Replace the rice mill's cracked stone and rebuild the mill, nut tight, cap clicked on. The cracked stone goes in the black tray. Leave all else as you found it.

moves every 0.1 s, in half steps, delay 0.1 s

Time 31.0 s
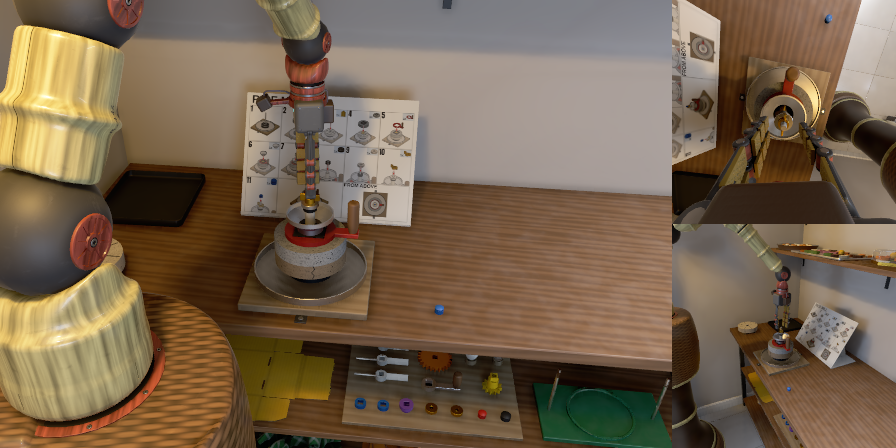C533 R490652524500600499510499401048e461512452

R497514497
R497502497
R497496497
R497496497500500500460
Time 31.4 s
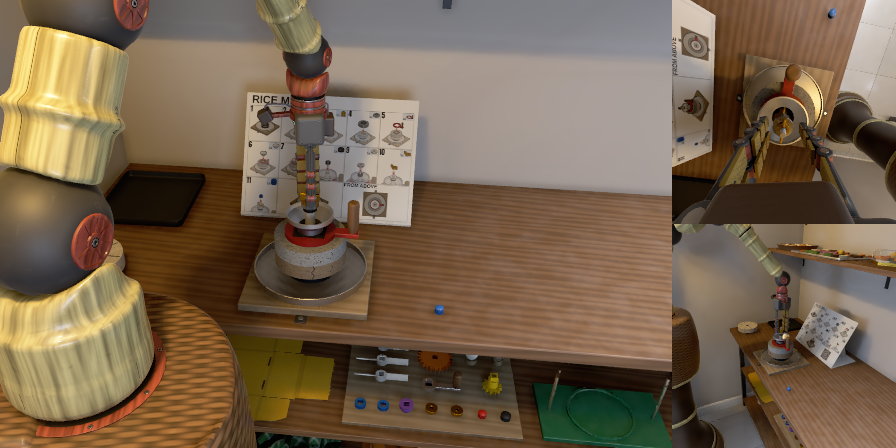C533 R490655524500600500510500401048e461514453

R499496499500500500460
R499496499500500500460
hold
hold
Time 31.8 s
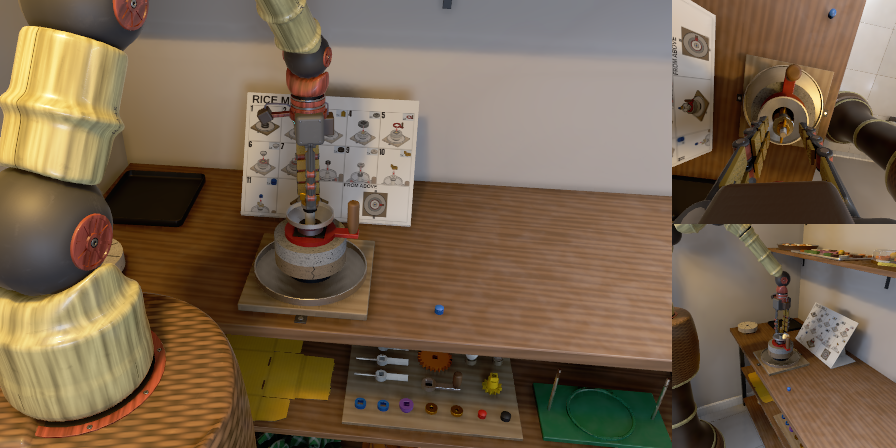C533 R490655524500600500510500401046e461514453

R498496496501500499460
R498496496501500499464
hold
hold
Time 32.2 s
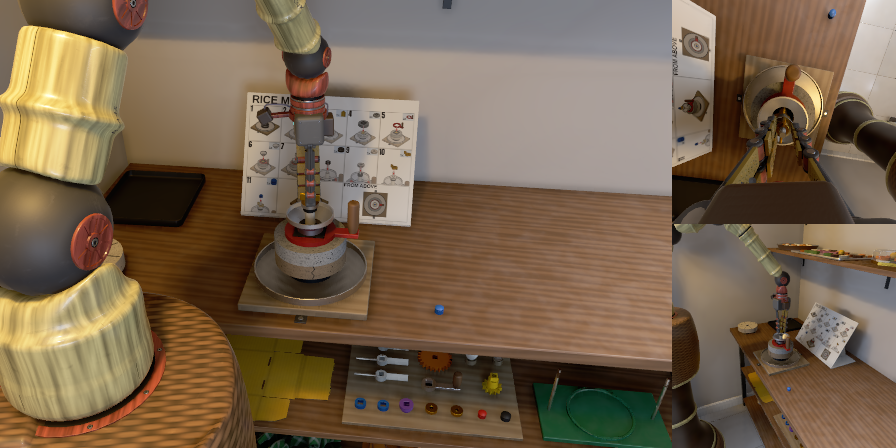C533 R490655524501600500510500401020e461513452

hold
R497496494499498501500
R497496494499482501500
R497496494500462500500
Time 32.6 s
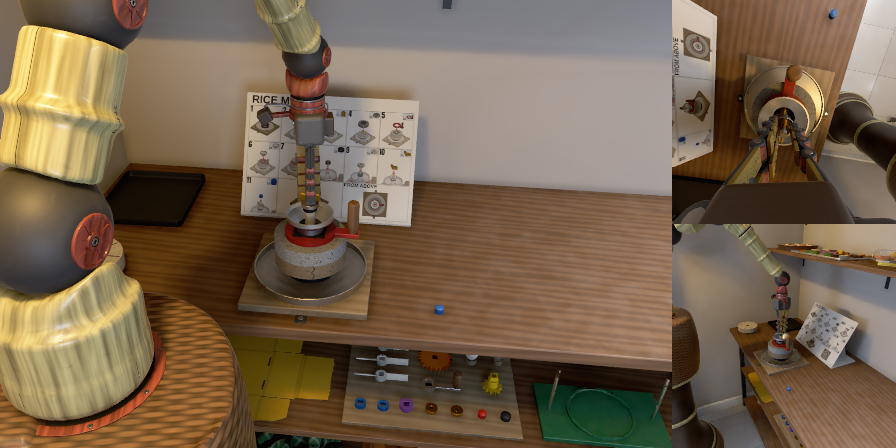C533 R490655524500600500512500401018e461513452

R497496494500442500500
R497496494500430500500
R497496494497416500500
R497496494497408500500
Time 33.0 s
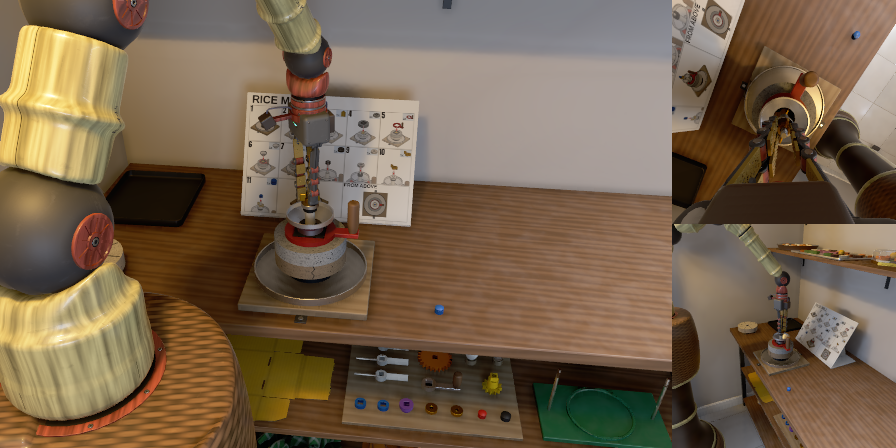C533 R490655524500600501552501414018e461513452

R497496494499404501500
R497496494500408500500
R497496494500440500500
hold
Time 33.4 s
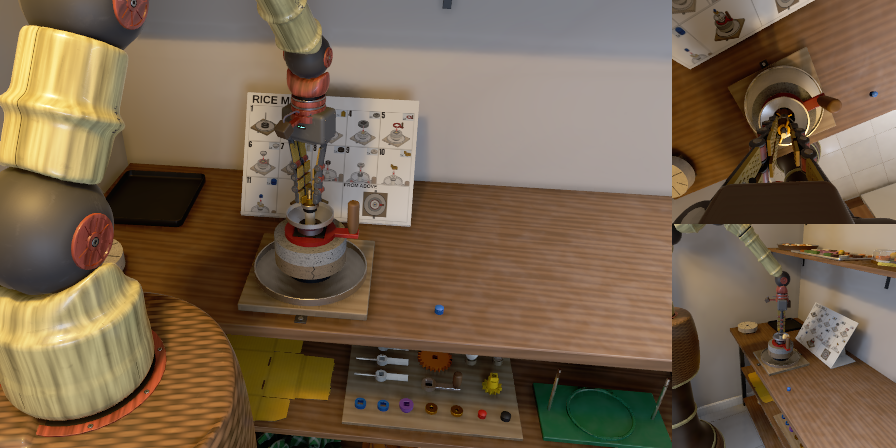C533 R490655524500600501593500463018e461513452

hold
hold
R497496497500500500500
hold
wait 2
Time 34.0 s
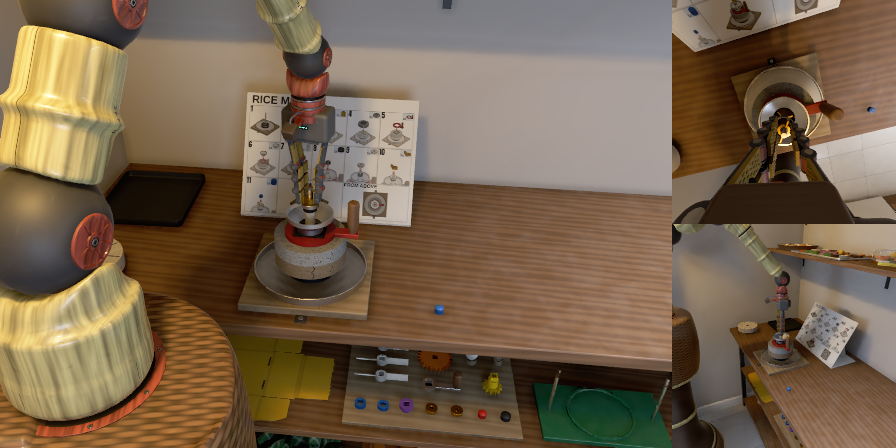C533 R490655524500600501594500467018e461513452

hold
hold
hold
hold
R499496499500500500515
R499496499500500500511
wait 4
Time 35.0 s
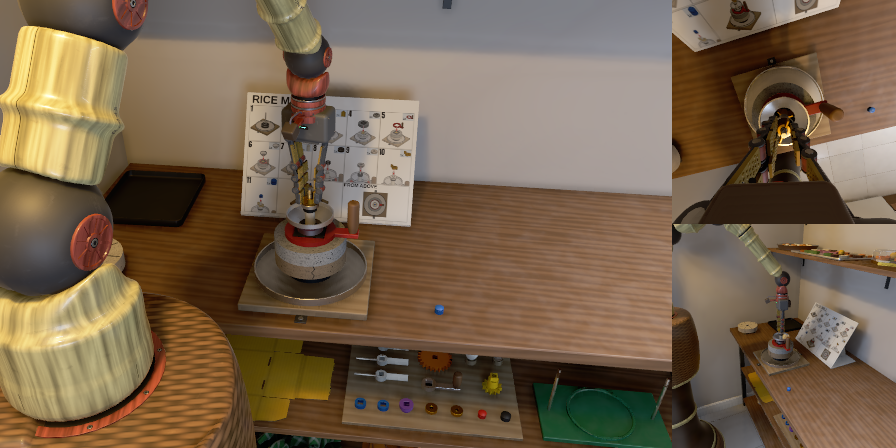C533 R490655524500600501594500467025e461514452

hold
hold
R498492496
R497476494
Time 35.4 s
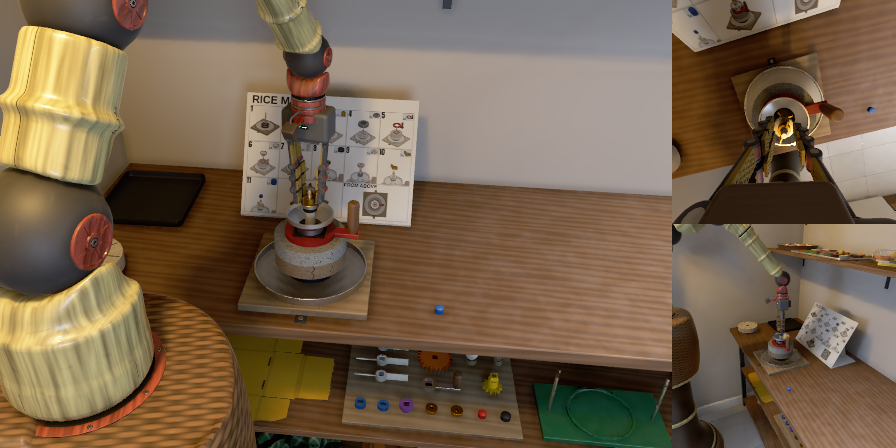C533 R490655524500600501594500467029e462513452

R494458494499498499471
R483454500
R470466505499500501500
R465484508
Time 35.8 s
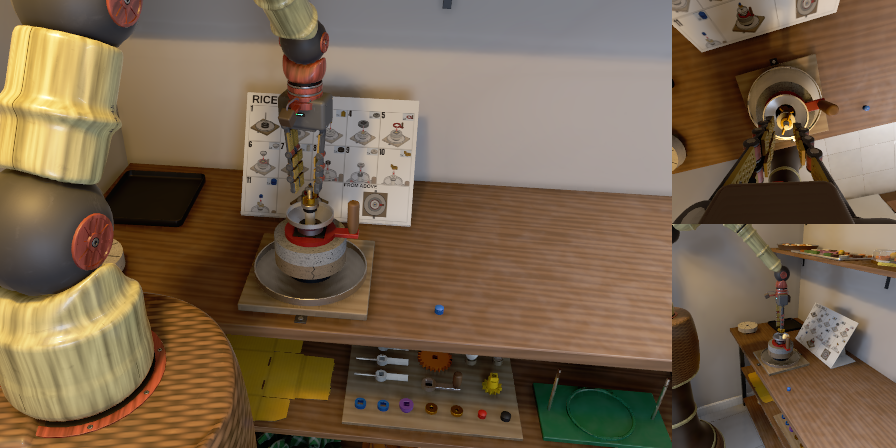C533 R487647524500600500594500467029e459509450

R470494508
R483498503
R494500500
R498512496
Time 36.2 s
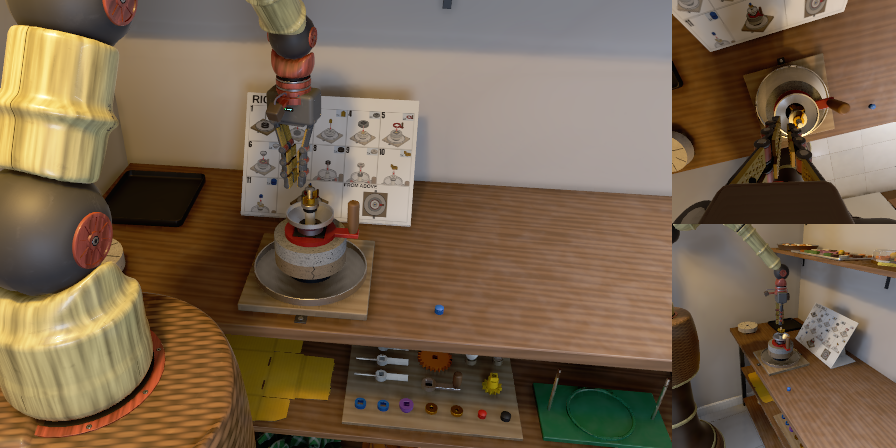C533 R484647526500600500594500467000e457509451

R498526496
R497532497
R497526494
R497512475
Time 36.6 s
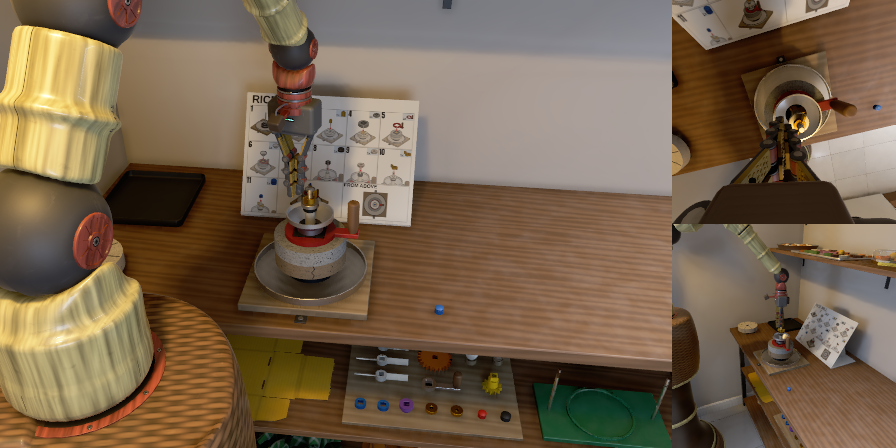C533 R484654526500600500594500467000e458513453

R502500452
R516494443
R531494447
R546496467
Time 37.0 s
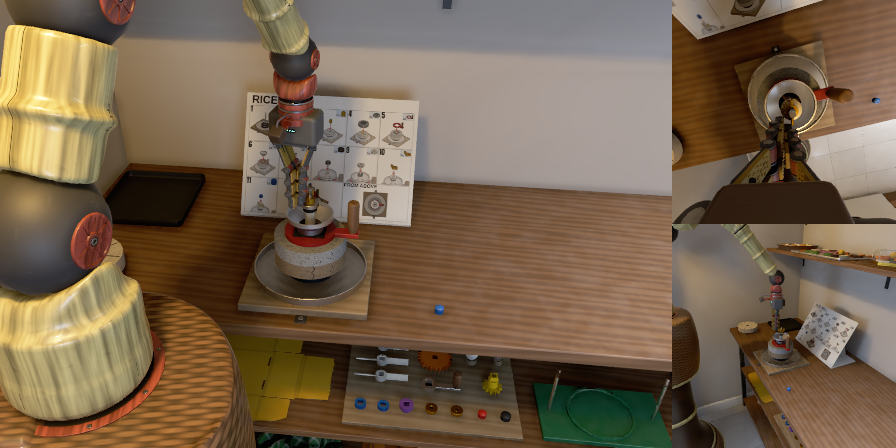C533 R487654516500600500594500467000e460509448

R549498492
R542498526
R531496557
R523496572
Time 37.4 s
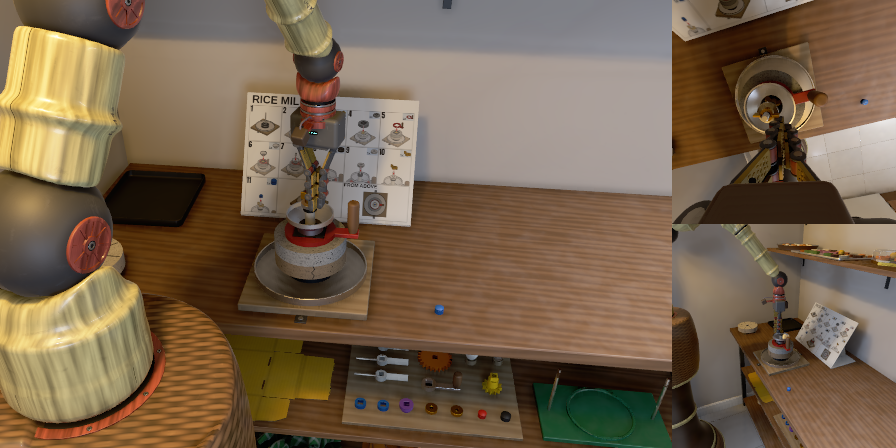C533 R496654520499600500594501467000e465513450

R514496569
R488496550
R462494528
R442494505
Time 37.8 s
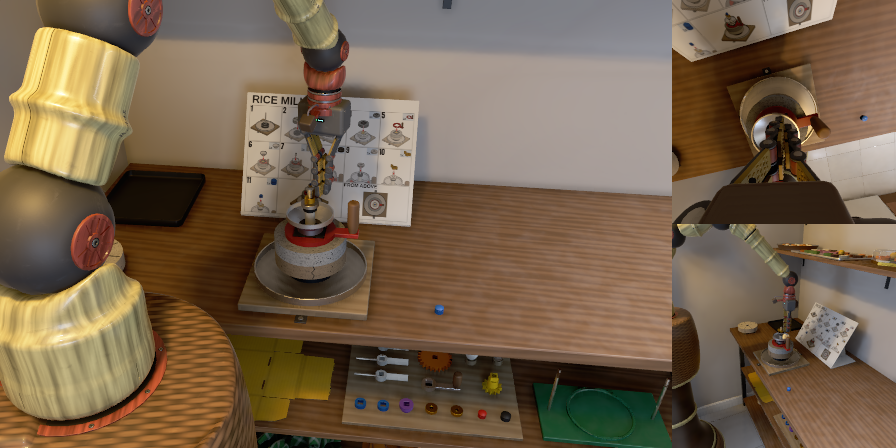C533 R495654531500600499594500467000e464518456

R437494487
R444496469
R459496456
R479496447
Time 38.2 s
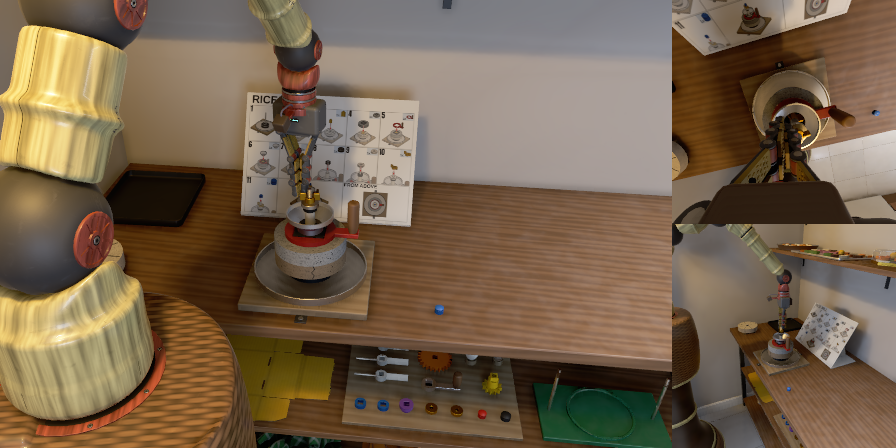C533 R484654527500600500594500467000e458513453

R497496442
R517496444
R533498451
R547496468
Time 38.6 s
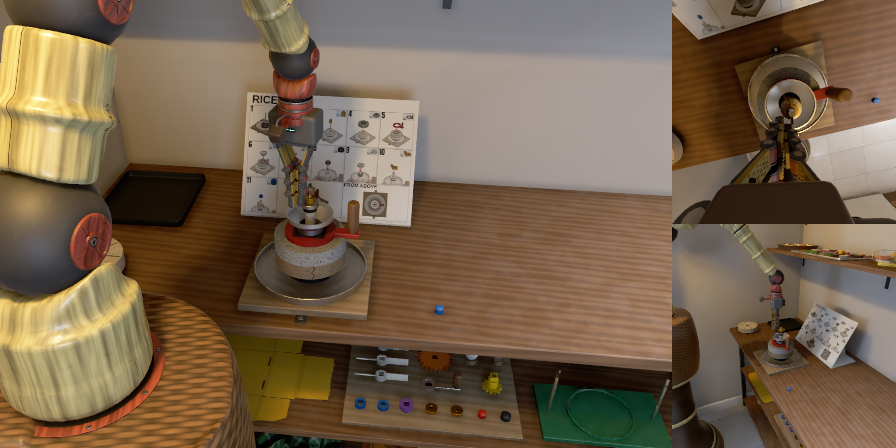C533 R487654516500600501594500467000e460509448

R549496489
R540498525
R528498549
R512496542
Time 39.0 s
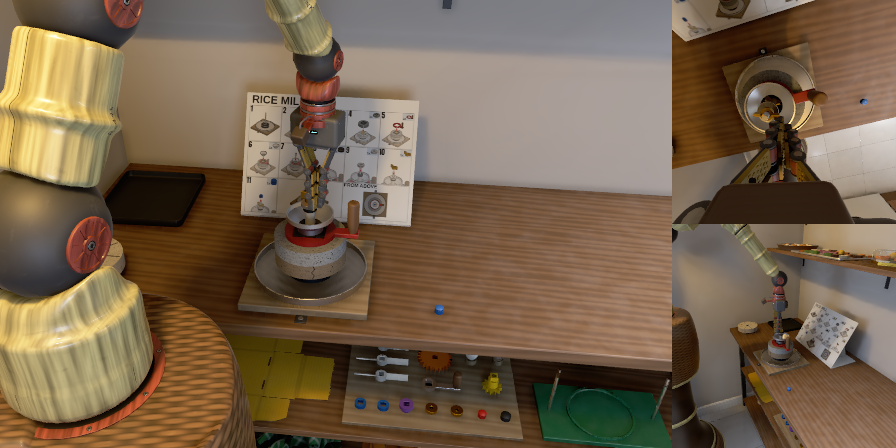C533 R496654519499600500594501467000e464513450

hold
hold
hold
hold
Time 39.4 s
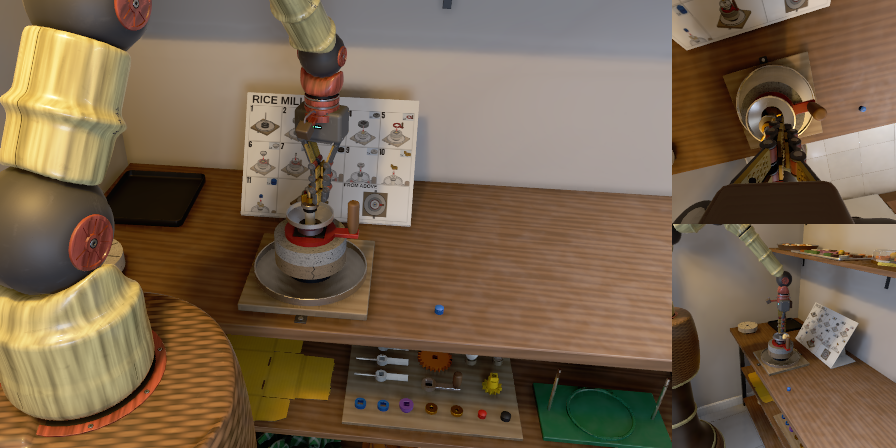C533 R496654522500600500594500467000e464513451

hold
hold
R497498500
hold
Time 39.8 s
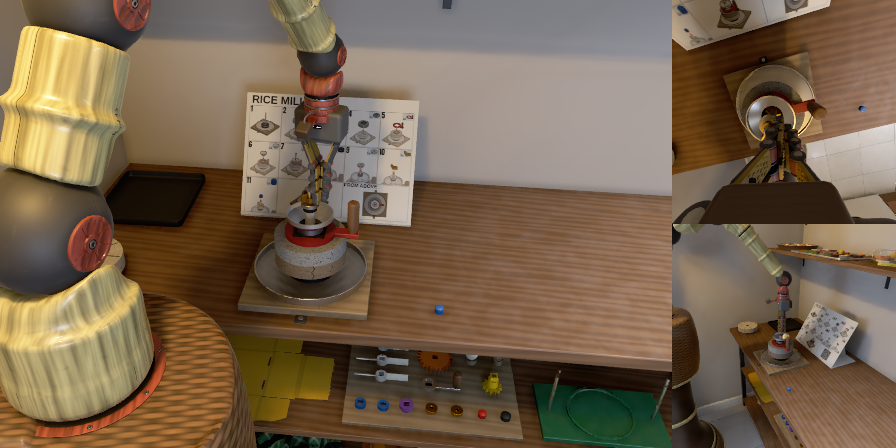C533 R496654522500600500594500467000e464513451

hold
R499496501
R509496525
R514496552
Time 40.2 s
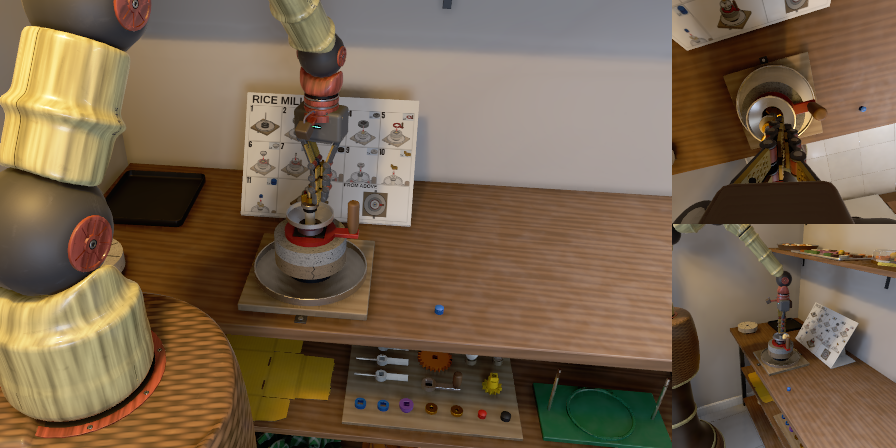C533 R497654523500600500594500467000e465514452

R494498552
R464498535
R444496510
R436496489
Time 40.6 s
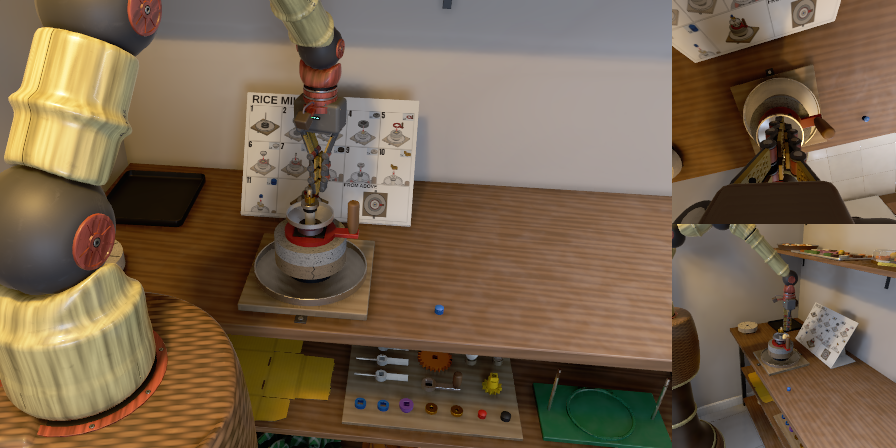C533 R492654532500600500594500467000e462517456

R444494469
R458494457
R479496447
R493496444
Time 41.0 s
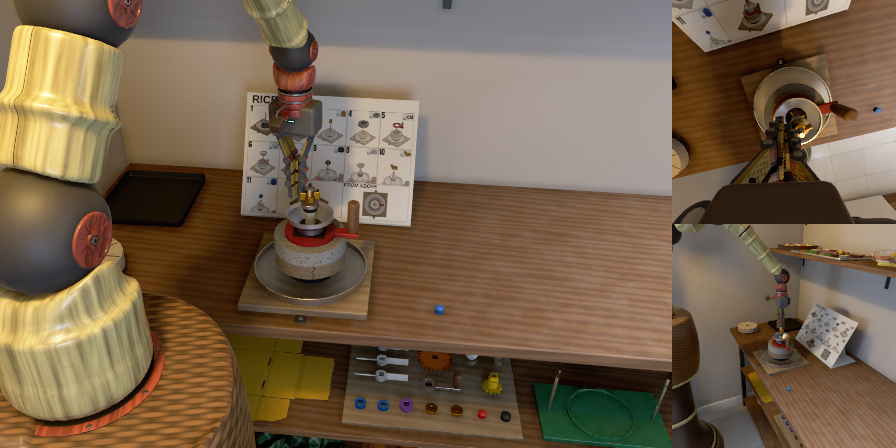C533 R483653525500600500594500467000e458512452

R513498443
R531498450
R547496465
R551496488
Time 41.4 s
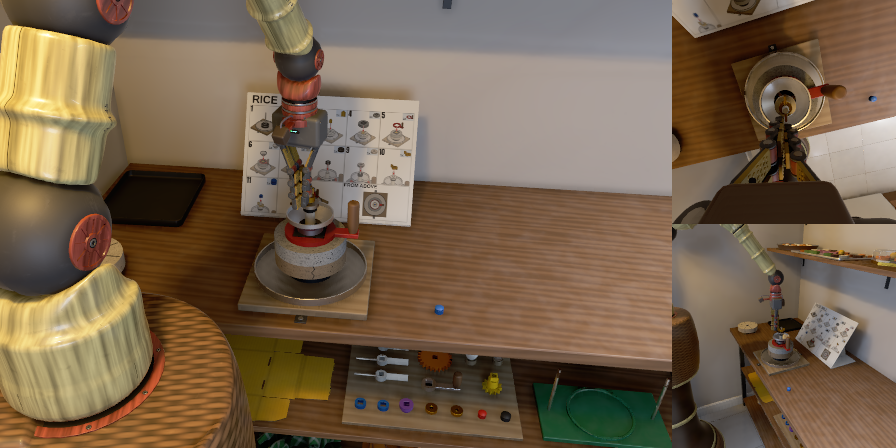C533 R489653515500600501594501467000e461509447

R543496522
R531496555
R523496572
R517496572
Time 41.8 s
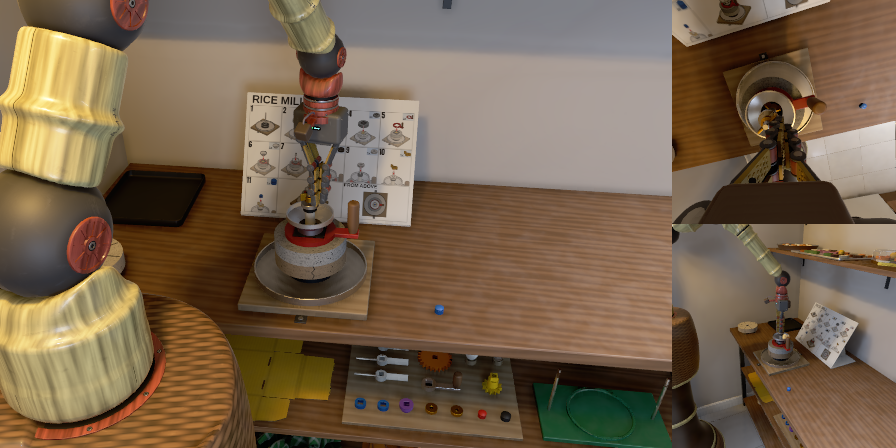C533 R497653524499600500594501467000e465515452

R491496553
R465494530
R444492507
R438494490
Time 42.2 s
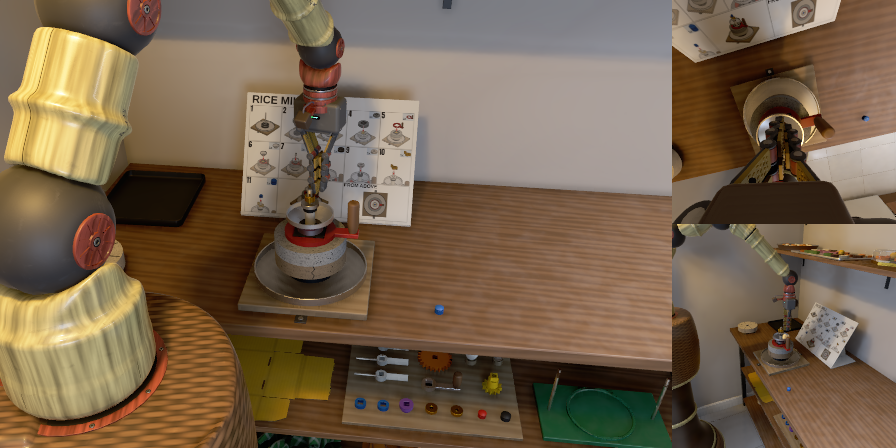C533 R492653532500600500594500467000e462517456

R443496470
R458498457
R478496448
R496496444
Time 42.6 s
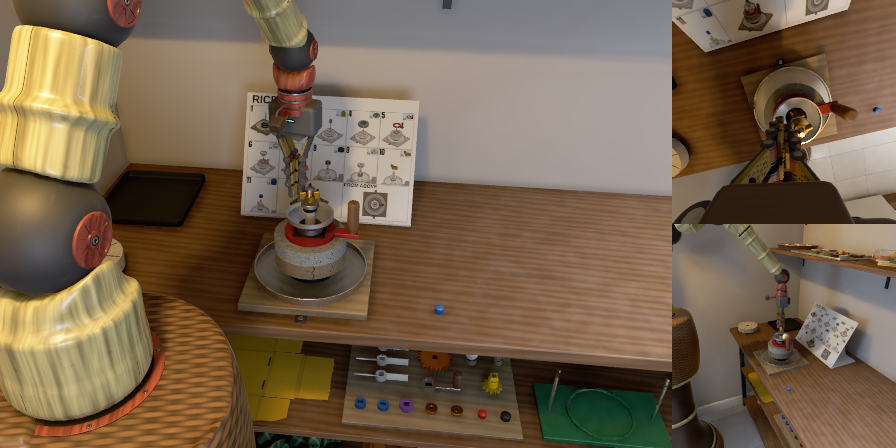C533 R483653525500600501594500467000e458512452

R514496442
R530496448
R545496465
R551496488
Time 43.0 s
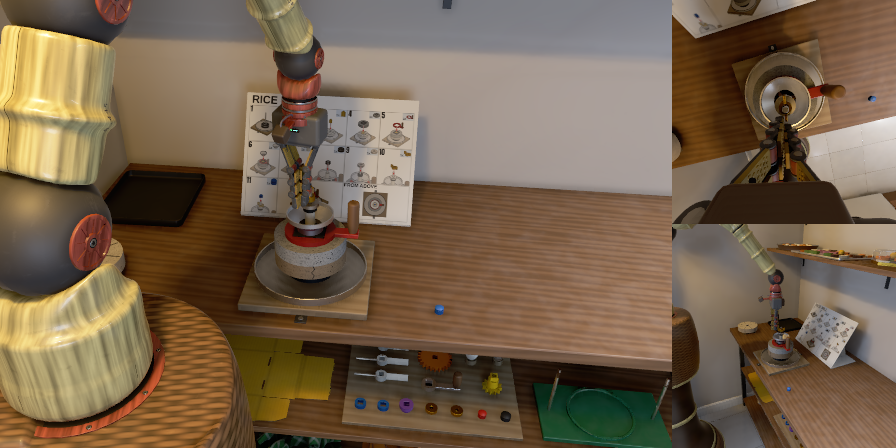C533 R489653515500600501594501467000e461509447

R544498523
R531498555
R521498570
R517496572
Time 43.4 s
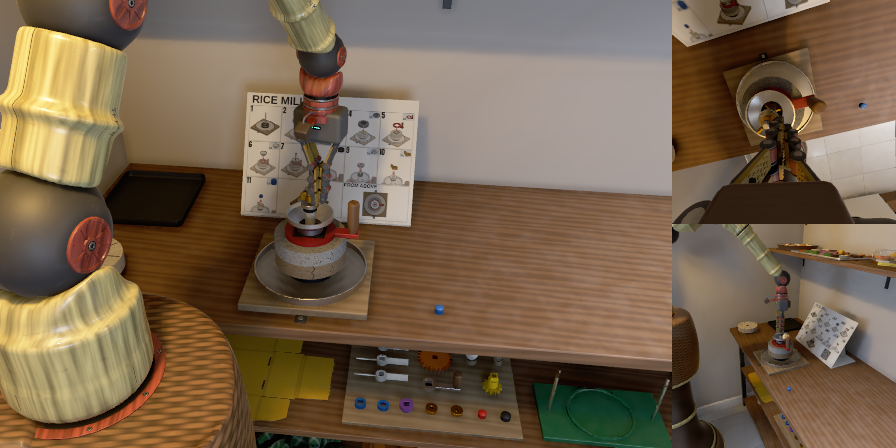C533 R497653524499600500594501467000e465515452

R491496553
R465494530
R445492508
R438492490
